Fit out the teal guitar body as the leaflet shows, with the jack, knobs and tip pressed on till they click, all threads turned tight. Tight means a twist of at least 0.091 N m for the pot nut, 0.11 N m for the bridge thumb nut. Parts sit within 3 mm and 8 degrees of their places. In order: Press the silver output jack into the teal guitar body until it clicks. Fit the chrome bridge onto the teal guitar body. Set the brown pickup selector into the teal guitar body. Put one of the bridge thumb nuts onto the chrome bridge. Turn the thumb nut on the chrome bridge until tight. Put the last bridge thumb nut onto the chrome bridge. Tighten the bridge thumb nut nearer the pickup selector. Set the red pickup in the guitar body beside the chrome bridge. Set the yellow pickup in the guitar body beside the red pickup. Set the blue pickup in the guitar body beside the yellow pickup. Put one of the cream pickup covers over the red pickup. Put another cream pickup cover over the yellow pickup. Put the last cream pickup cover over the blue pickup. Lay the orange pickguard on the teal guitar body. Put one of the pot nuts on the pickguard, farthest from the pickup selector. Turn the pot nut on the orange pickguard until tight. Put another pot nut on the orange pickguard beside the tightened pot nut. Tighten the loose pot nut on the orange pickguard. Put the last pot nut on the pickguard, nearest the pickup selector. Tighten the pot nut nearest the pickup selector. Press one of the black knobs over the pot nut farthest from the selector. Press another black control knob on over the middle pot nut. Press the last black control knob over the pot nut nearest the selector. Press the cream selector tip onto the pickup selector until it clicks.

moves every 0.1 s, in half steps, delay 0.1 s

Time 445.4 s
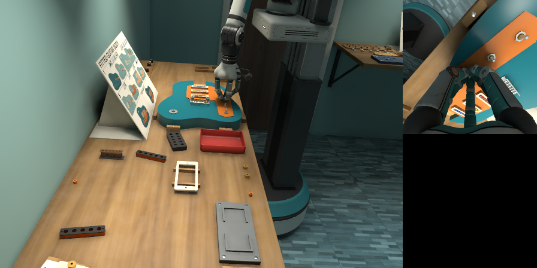C529 R533633569500600500402500518002t500491646i508495646m508505647r497508644l491500646e559481611

R499504503500608500500t500508496r503492496l513500493
R502504504500608500500
R502504504500608500500
R501504502500608500500
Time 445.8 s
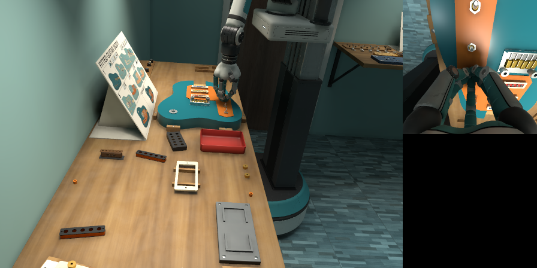C529 R533633569500600500443500582002t500491646i508495646m508505647r498508644l491500646e559481611

R501504502500608500500r500491495l514498492
R501504502498608501500r499491496l515496492
R501504502498598501500
R501504502500560500500i488506492
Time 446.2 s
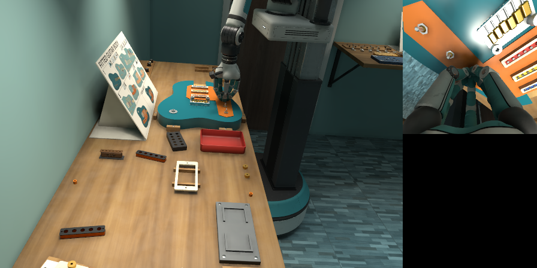C529 R533633570500600500524500597002t500490647i508495646m508504646r499508644l490502646e559481611

R498504501500522500500l516494492
Ri490507493m489493493r498491497l516492492
Ri489506493m489492492r498492497
R500502500t500506497i492504495m492494495r501494497l512496494
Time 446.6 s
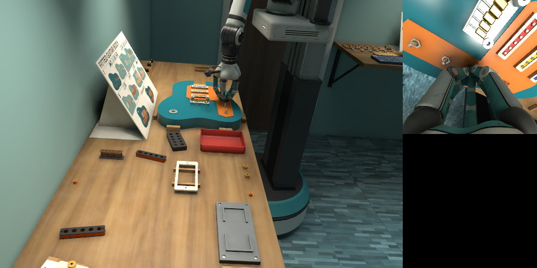C529 R533633570500600500533500595002t500490647i508495646m508504647r498508644l490500647e559481611

R501498502t500502499i498501499m498498499r501498499l503501499
R501494502500492500500t500499500i500499500m501500500r500501500l499502500
R501494502500454500500i501499500
R501496502500416500500t500499499m500501499r499500499l498501499
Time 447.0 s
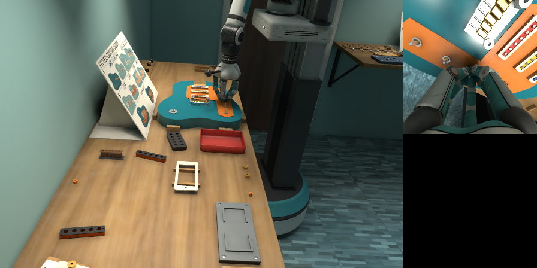C529 R533633570500600500527500596005t500489647i509495647m509505647r498509645l489501647e559480611

R501498502500398500500i501500499m500501499r499500499
R501498502500394500500t500497500i503500499m501503499r498502500l496499500
R501498502500394500500t500495500i505500500m502507500r494505501l494496501
R502498504500394500500i505500500l495495501
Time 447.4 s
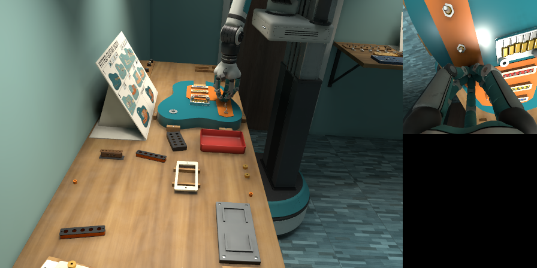C529 R533632569500600500454500589010t500486647i512494646m510508647r496511645l487501646e559480611

R502498504500394500500t500497500m500505500r495502501l497495500
R501498502500394500500i502501500r497501501l499497500
R501500502500394500500l500498500
R501500502500394500500r499500501
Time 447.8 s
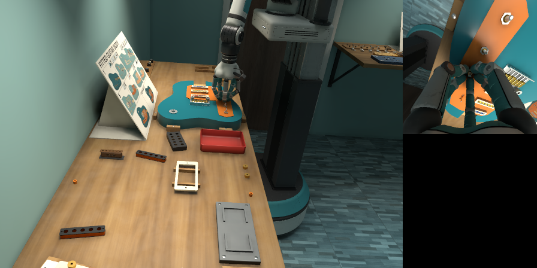C529 R533632570500600500405500531019t500483647i516494646m510514647r491514646l483496647e560480611

R501498502500394500500
R501498502500394500500
R502498504500394500500
R502498504500394500500
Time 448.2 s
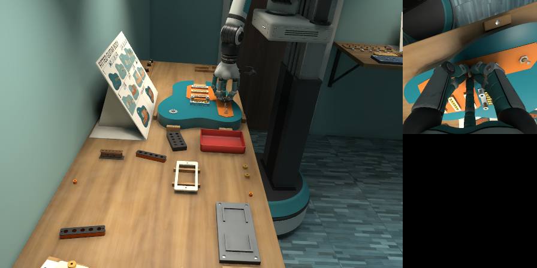C529 R533633570500600500411500455019t500483647i516495646m510514647r490514647l483495647e559480611

R501498502500394500500
R503498501500394500500
R503498501500394500500
R501498502500394500500
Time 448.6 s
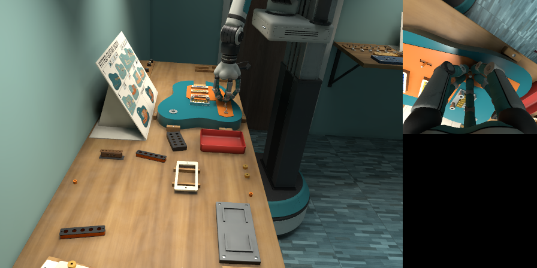C529 R533633570500600500477500403019t500483647i516495646m510514647r490514647l483495647e559480611

R501498502501394502500
R501500502501394502500
R502498504500394500500
R502498504500394500500
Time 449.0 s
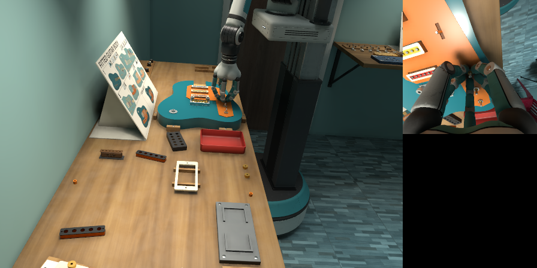C529 R533633570500600500552500415019t500483647i516495646m510514647r490514647l483495647e559480611

R501498502500394500500
R503498501500394500500
R501498502500396500500
R502498504500396500500
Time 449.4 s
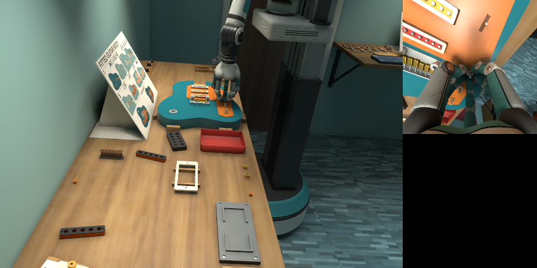C529 R533633569500600500594500467019t500483647i516495646m510514647r490514647l483495647e559480611

R501500502500394500500
R501500502500394500500
R501500502500394500500
R502500504498406501500
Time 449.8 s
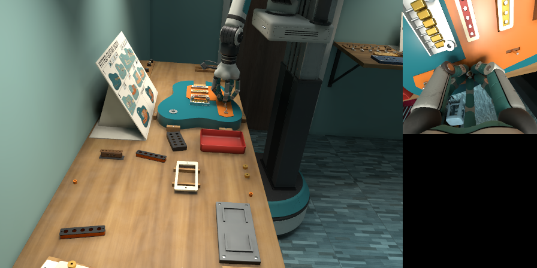C529 R533633569500600500591500542019t500483647i516495646m510514647r490514647l483495647e559481611

R504500503498446501500
R502498504500482500500
R501498502
hold
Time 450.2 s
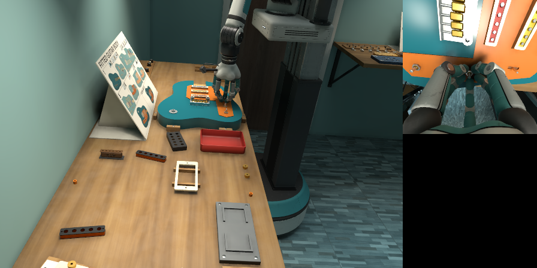C529 R533633570500600500571500570019t500483647i516495646m510514647r490514647l483495647e559481611

Rt500503500i498501500m498498500r501498500l503500500
R501502502t500505500i495501500m497496500r503496500l505501500
R501504502t500505500m497496500r503496500l505502500
R501508502t500504500i495501500m497496500r503496500l505502500
R501510502t500507496i490503494m494491494r506492494l510503494
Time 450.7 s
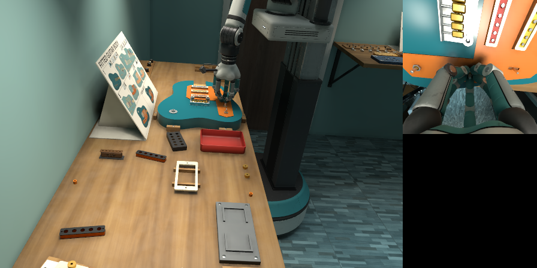C529 R533633569500600500571500570011t500487647i513496647m508511647r492511647l487496647e559481611

R502510504t500505496i493502495m495494495r504494495l507502495
R502510504501514502500t500506497i492503496m495493496r505493496l508502496
R501508502501554502500m496494497
R502508504498590501500t500504499i493502497r504494497l508502497
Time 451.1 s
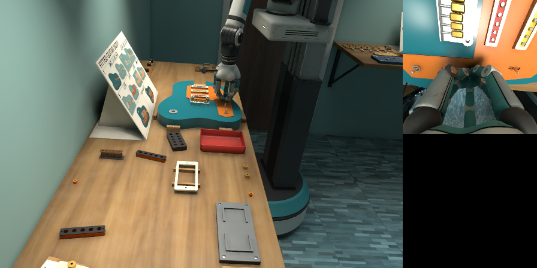C529 R533634569500600500574500568004t500491644i509497644m506508645r494508645l490498645e559481610

R500510504498606501500t500505497i492503495m494493495r504492495l509501495
R500510504500610500500t500506497i491504494m493493494r504490494l510501494
R499510503499610498500t500507496i490504494m491492493r505489493l512500493
R499510503499610498500i489506493r505488493l513500493
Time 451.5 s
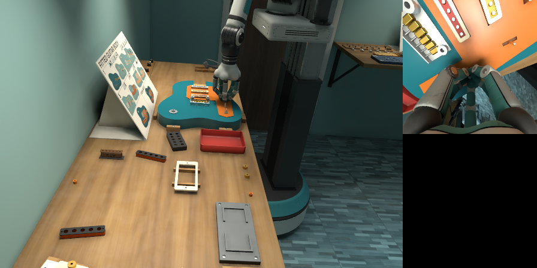C529 R533633569499600500600501494004t500491645i508495645m509505645r497510645l490501645e559481611

R501510502500610500500t500508495i488507492m488491492r504486492l514500492
R501510502500610500500i488506492m487493492r503487492l512500493
R502510504500612500500t500507496i489507493m487494493r502488494
R502510504500612500500i489507493l511498494
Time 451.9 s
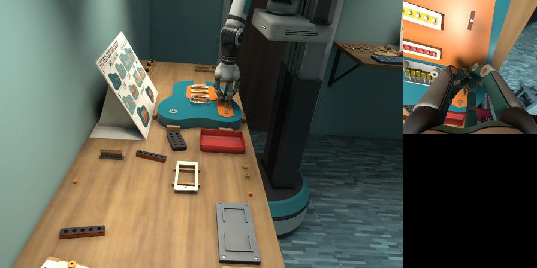C529 R533633569500600500573500431006t500491645i509494645m512503645r500510645l491502645e559481610

R502510504500610500500i488508493l511498494
R502510504498610501500r501488494
R502510504498612501500i489507493
R502510504500612500500
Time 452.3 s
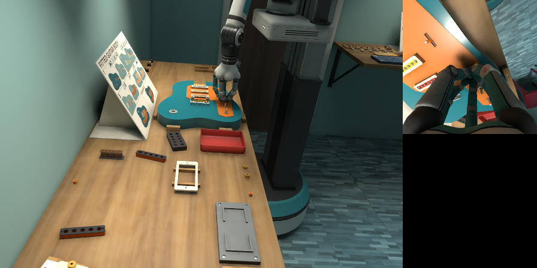C529 R533633569499600500492500400005t500491645i509493646m511503645r502511644l491506644e559481610

R501510502500610500500r498488495
R502512504500610500500
R504512503498612501500
R502510504498612501500
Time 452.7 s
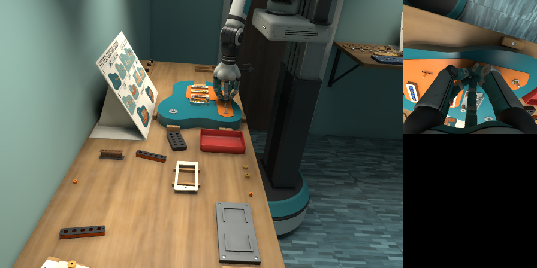C529 R533633569500600500429500429004t500491645i510494645m510504645r501510644l491504644e559481610

R502510504500610500500
R501510502499610498500r499488494
R501512502500610500500
R501510502498612501500i488506493r500487494l512496494
